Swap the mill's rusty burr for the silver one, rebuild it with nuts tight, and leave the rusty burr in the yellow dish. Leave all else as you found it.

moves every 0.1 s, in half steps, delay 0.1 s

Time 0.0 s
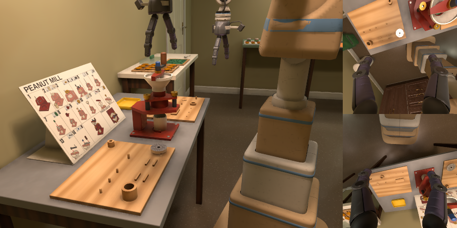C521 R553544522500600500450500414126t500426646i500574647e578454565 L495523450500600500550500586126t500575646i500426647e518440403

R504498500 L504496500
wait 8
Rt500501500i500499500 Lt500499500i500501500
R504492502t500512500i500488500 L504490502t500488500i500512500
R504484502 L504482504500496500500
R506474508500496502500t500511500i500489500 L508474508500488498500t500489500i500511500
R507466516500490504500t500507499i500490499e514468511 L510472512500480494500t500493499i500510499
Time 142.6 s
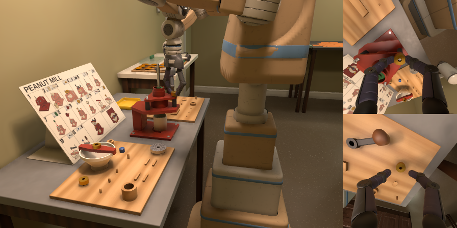C521 R500600595499600500488500599040t500472646i500528647e541493606 L504571496500600500570499428019t500518645i500482646e491481449

Lt500481492i500528487
L500496498500504502500t500493498i500510497
L500496498500508502500t500501500i500499500
L500496498500526500500t500503500i500497500
L500496498500550500500t500503500i500496500
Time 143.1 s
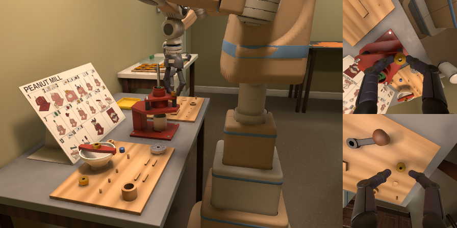C521 R500600595499600500488500599040t500472646i500528647e541493606 L504571496500600500563500422024t500521646i500481646e491480449

L501498498502580500500e507480504
L503498497502602500500t500500499
L501496496500608500500t500500499
L501498496500610500500i500499500
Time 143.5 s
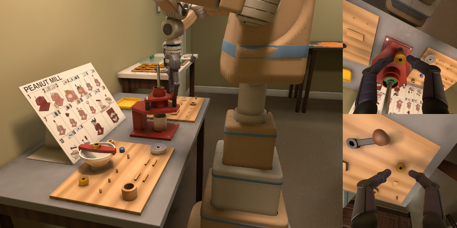C521 R500600595499600500488500599040t500472646i500528647e541493606 L504571496500600500500500400028t500523645i500478646e493476450

L501498498500612500500t500501500i500498500e510478506
L503498497500612500500t500501501
L503498497500614500500t500502501
L501498498500614500500e515476509
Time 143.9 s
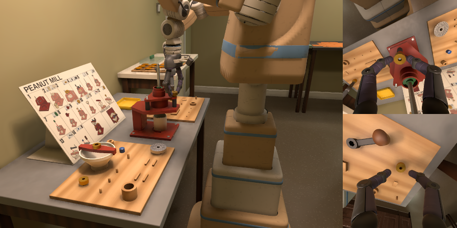C521 R500600595499600500488500599040t500472646i500528647e541493606 L504571496500600500425500433031t500524646i500476646e495471451

L501496498502612500500
L501496498502614500500
L503498497500612500500e505494505
L501498496500610502500
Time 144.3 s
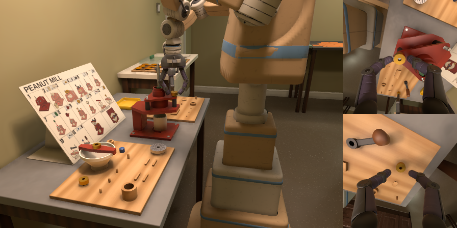C521 R500600595499600500488500599040t500472646i500528647e541493607 L504571496500600500401500510031t500523646i500476646e498467452

L500498498500612502500e500502502
L498498500500614500500t500503501e496508499
L500498500500614498500
L501498498500604500500e500498500
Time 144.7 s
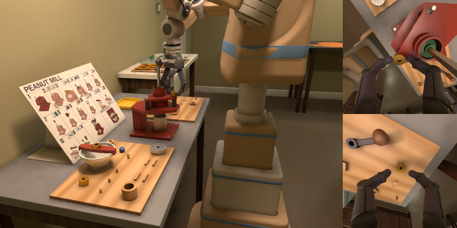C521 R500600595499600500488500599040t500472646i500528647e541493606 L504571496500600500448500586033t500525646i500476646e498467453

L503498497502566500500
L503498497500526500500
hold
hold
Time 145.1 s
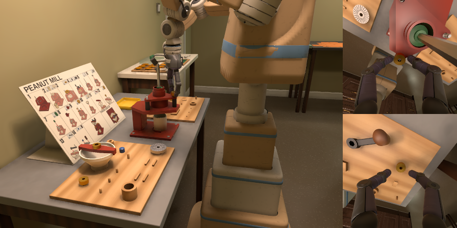C521 R500600595499600500488500599040t500472646i500528647e541493606 L504571496500600499467501594033t500525646i500476646e498467453

Lt500494500i500504501
L501498498502498500500
Lt500494500i500505500
L501498498500492500500t500494500i500501500
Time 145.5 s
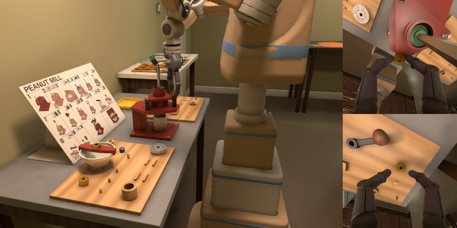C521 R500600595499600500488500599040t500472646i500528647e541493606 L504571496500600500466500594026t500521647i500478647e498467452

L501498498500474500500t500496499i500506498
L503498497500452500500t500491496i500514495
L503498495500424500500t500487494i500523491
L501498498500400500500t500486494i500523491
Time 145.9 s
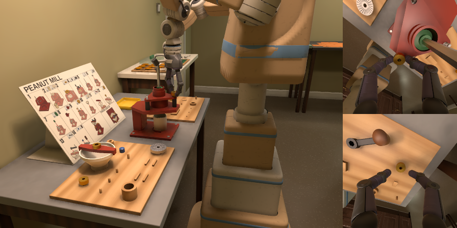C521 R500600595499600500488500599040t500472646i500528647e541493606 L504571496500600500436500577021t500518646i500481646e496469451

L501496498500388500500
L501496498500386500500
L501496498500388500500e494520499
L501496498500386500500
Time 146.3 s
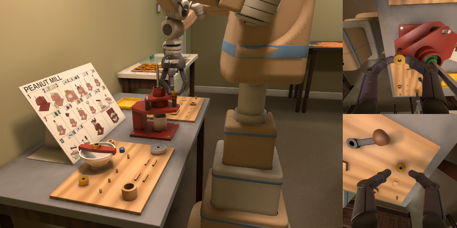C521 R500600595499600500488500599040t500472646i500528647e541493606 L504571496500600500400500505021t500518646i500481646e493474450

L501496498500386500500
L502496500500386500500
L502496500500386500500
L502496500500388500500e500504502
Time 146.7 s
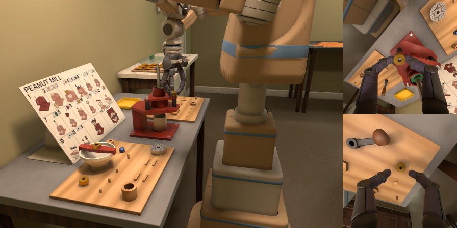C521 R500600595499600500488500599040t500472646i500528647e541493606 L504571496500600500429500429020t500518646i500481646e491479449

L502496500500386500500
L500496500500388500500e503494503
L500496498500388500500
L500496498500386500500e500496498
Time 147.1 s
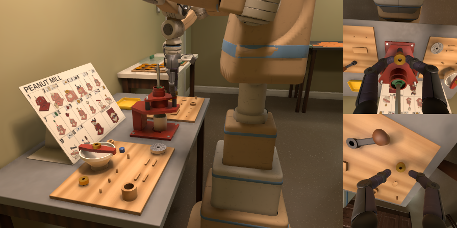C521 R500600595499600500488500599040t500472646i500528647e541493606 L504571496500600500505500400020t500519646i500482646e492479449

L500496498500388500500e500496498
L500496498500398500500
L500496498500436502500t500485494i500519492
L501496498500476502500
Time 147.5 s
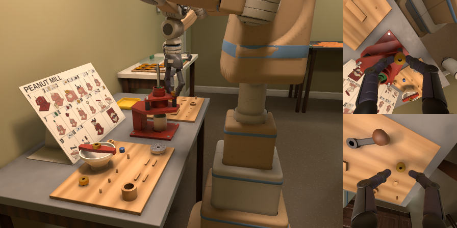C521 R500600595499600500488500599040t500472646i500528647e541493606 L504571496500600500568500426020t500519646i500482646e491480449

hold
hold
L500496498500502500500t500490497i500512496
L500496498500508500500t500497499i500504499
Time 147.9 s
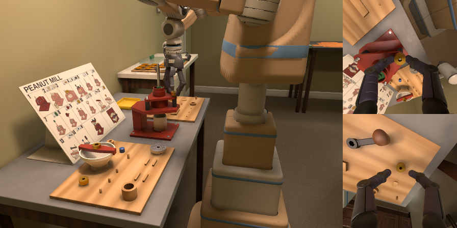C521 R500600595499600500488500599040t500472646i500528647e541493606 L504571496500600500569500428021t500519646i500482646e491481449

L500496498500526500500t500501500i500499500
L501498498502550500500t500503500i500497500e505486503
L501498498502578500500t500504500i500495500
L501498498500600500500
